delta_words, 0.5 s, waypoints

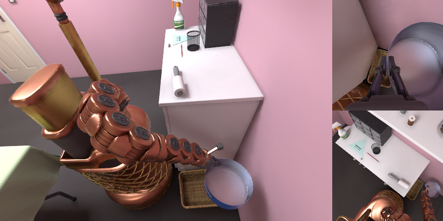R 158 746 314, 61 78 14, 31 -7 -95, 6. Camera 1323, -9 73 68, 99 13 0

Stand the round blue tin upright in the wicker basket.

R right 6 down 152 away 10 tipnear 1 ccw 1 close 4
